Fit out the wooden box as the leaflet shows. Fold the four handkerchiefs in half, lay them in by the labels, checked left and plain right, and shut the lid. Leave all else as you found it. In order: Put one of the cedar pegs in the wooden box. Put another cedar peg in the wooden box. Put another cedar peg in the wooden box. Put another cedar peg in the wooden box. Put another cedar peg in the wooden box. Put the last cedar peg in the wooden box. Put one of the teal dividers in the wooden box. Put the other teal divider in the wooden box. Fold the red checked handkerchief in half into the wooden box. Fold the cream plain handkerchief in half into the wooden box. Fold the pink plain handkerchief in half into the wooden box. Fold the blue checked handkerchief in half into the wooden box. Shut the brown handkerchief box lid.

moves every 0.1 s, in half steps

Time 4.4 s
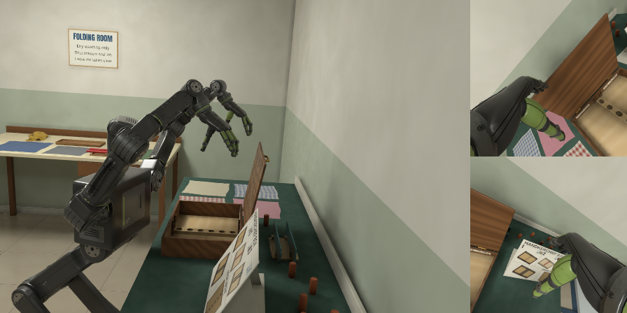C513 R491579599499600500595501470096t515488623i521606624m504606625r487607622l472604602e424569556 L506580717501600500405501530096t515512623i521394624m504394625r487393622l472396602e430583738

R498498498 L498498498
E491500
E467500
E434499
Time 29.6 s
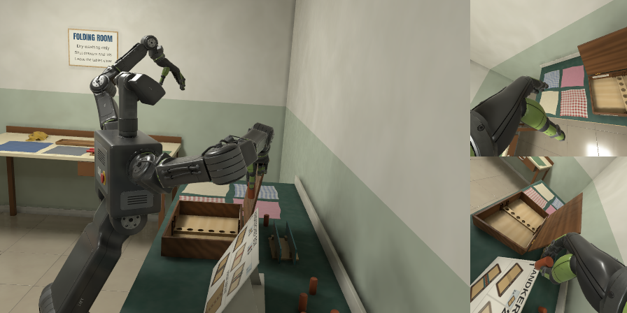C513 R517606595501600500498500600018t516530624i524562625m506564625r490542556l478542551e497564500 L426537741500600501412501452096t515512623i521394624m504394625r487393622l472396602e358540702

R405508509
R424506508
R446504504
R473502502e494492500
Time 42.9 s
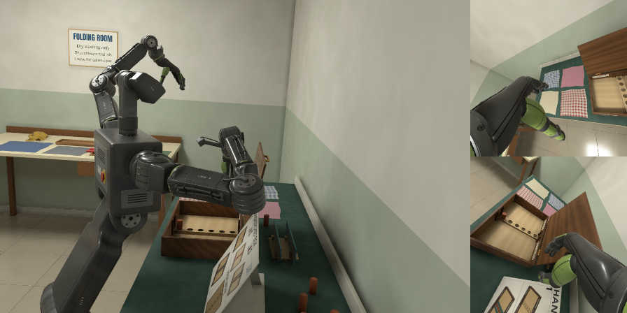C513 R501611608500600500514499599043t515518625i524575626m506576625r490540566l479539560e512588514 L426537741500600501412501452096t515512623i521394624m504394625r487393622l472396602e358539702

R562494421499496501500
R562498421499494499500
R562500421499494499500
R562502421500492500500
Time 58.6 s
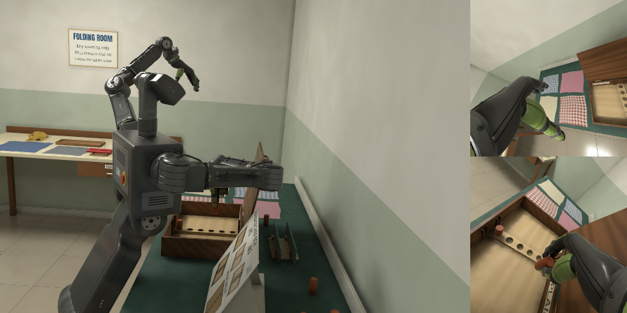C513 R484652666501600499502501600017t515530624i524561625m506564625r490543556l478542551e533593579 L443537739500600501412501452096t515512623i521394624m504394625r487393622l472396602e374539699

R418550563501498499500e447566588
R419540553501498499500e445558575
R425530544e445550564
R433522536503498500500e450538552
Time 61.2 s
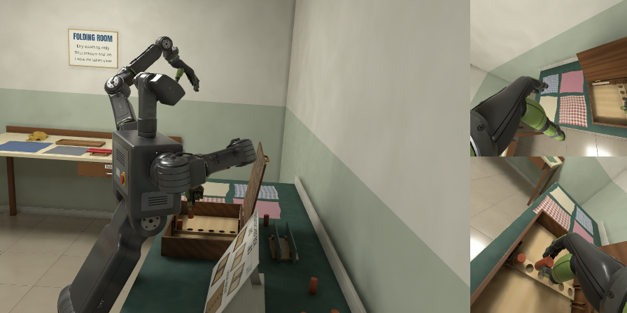C513 R459663681501600500500500600018t515530624i523562625m505563625r490543556l478542551e511581609 L443536739500600501412501452096t515512623i521394624m504394625r487393622l472396602e375539699

Rt502524491m500489496e476456513
hold
hold
hold
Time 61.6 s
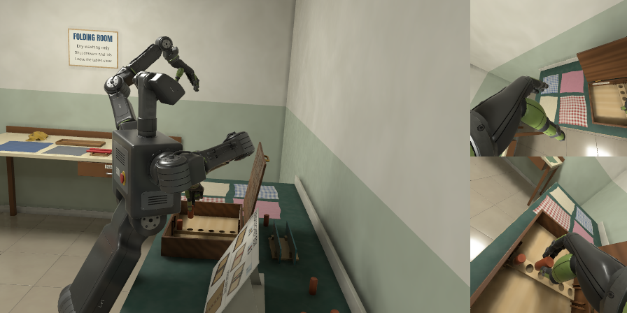C513 R459663681501600500500500600018t515530624i523562625m505563625r490543556l478542551e508575611 L443537739500600501412501452096t515512623i521394624m504394625r487393622l472396602e374539699

R500508497499500501500
R499520499e504530501
R497530497500500503500e510552498
R499534499502500504500e515564493 Le503504500
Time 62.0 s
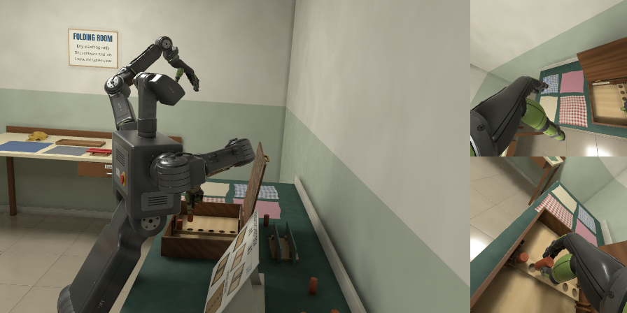C513 R459668681499600499500501600018t515530624i523562625m505563625r490543556l478542551e509581611 L443537739500600501412501452096t515512623i521394624m504394625r487393622l472396602e375539699

R500538497e513568493 Le500502503
R500536497500500503500e506566494
R500530497e503552494
R499520499e500534497
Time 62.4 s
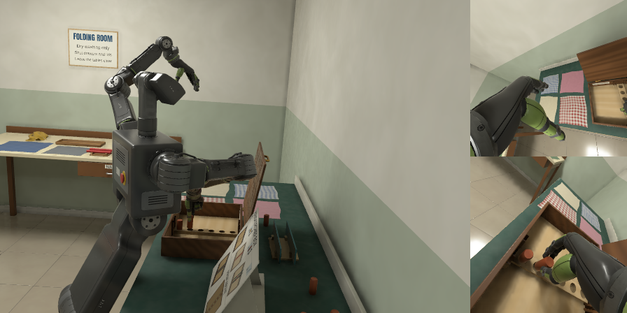C513 R459676681498600499500501600018t515530624i523562625m505563625r490543556l478542551e512594608 L443537739500600501412501452096t515512623i521394624m504394625r487393622l472396602e374539699

Re499520499
R500500497
hold
Rt501524491
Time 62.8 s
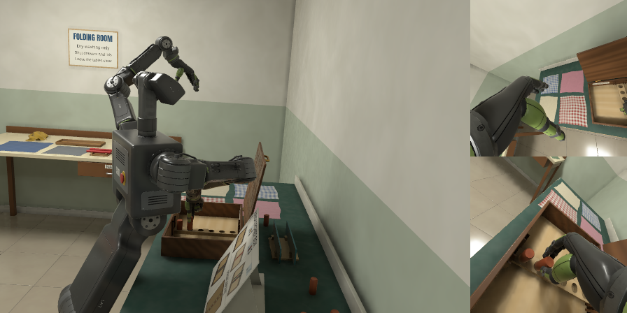C513 R459676681498600499500501600018t515530624i523562625m505563625r490543556l478542551e512597608 L443537739500600501412501452096t515512623i521394624m504394625r487393622l472396602e374539699

hold
hold
R499496499
hold
hold
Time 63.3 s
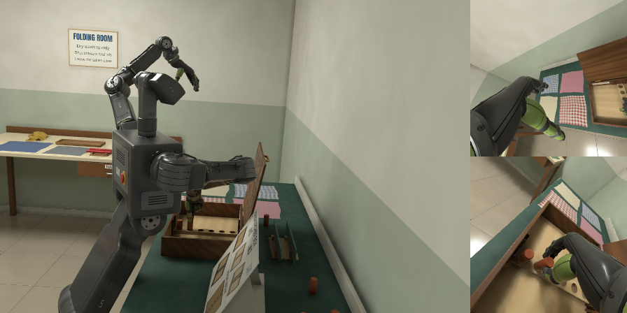C513 R459676681498600499500501600018t514530624i523561625m505564625r490543556l478542551e512597608 L443537739500600501412501452096t515512623i521394624m504394625r487393622l472396602e374539699

hold
R500500497
R500504497e499516499
R500508497e500522497
R500508497e498526496
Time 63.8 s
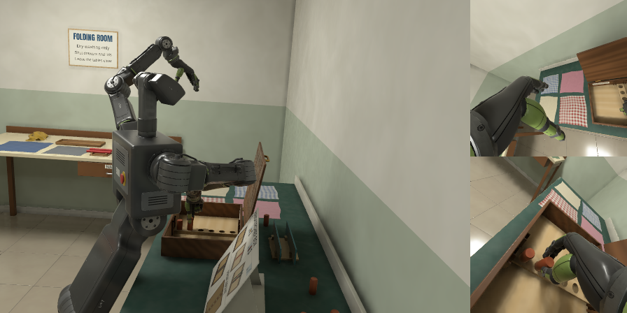C513 R459678681498600499500501600018t514530624i523561625m505564625r490543556l478542551e512599607 L443537739500600501412501452096t515512623i521394624m504394625r487393622l472396602e375539699

R500506497e498524496
R500506497e498522496
R500510497e498524496
R499508499e498526493
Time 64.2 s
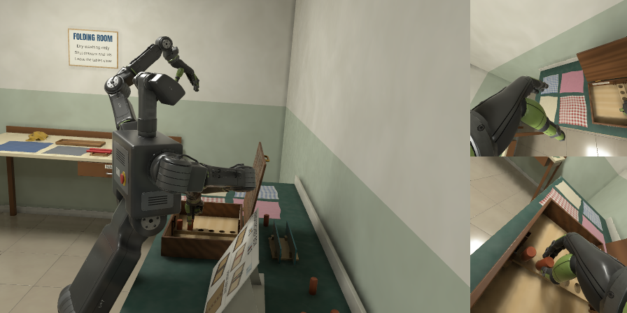C513 R459680681498600499500501600018t514530624i523561625m505564625r490543556l478542551e513604606 L443537739500600501412501452096t515512623i521394624m504394625r487393622l472396602e375539699

R499508499e496524496
R500506497e496522496
R500508497e497524494
R500508497e497524494
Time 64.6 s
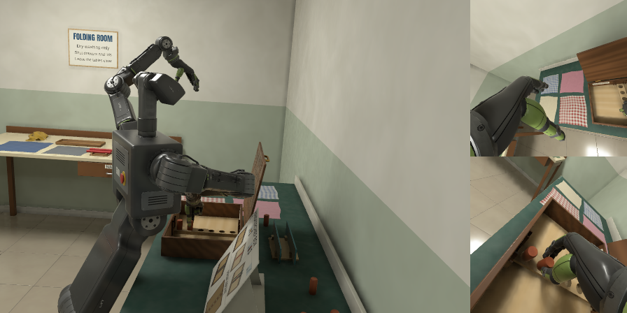C513 R459681682498600499500501600017t514530624i523561625m505563625r490543556l478542551e512609604 L443537739500600501412501452096t515512623i521394624m504394625r487393622l472396602e374539699

R500498497e497500503
hold
hold
R500498497
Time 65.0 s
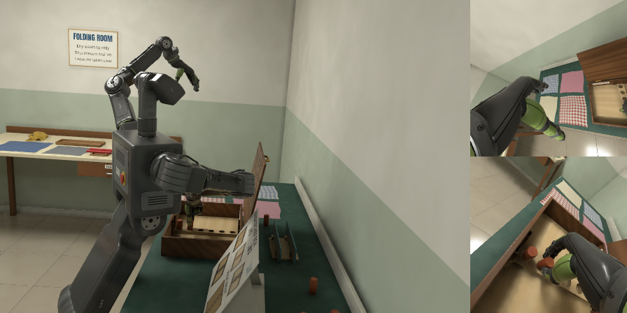C513 R459681682498600499500501600018t513530624i523561625m505563625r490543556l478542551e512609604 L443537739500600501412501452096t515512623i521394624m504394625r487393622l472396602e375539699

hold
Rt504524492i499487495
Rt504522493i499488496m500490496
Rt501510497i499495498m500495498
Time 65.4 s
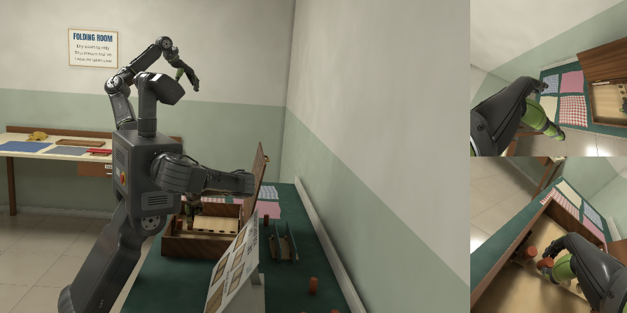C513 R459681682498600499500501600018t514530624i524561625m506563625r490543556l478542551e512609604 L443537739500600501412501452096t515512623i521394624m504394625r487393622l472396602e374539699

R500498497t499500500i499501500m500501500
Rt499498500i499503500m500503500
Rt500496500i499504500m500505500
Rt501489500i500514500m500512500r500499502l500499501
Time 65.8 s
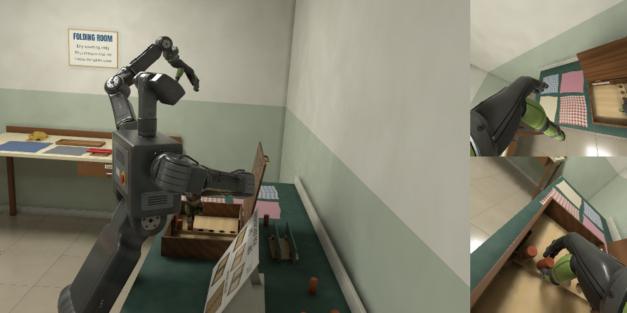C513 R459681681498600499500501600025t513526624i523565625m506568625r490543556l478542551e513609604 L443537739500600501412501452096t515512623i521394624m504394625r487393622l472396602e374539699

R500498497r500498506l500499503
Rt501494500i501508500m501506500r500499504l500499504
Rr500499507l501497504
Rl501499505
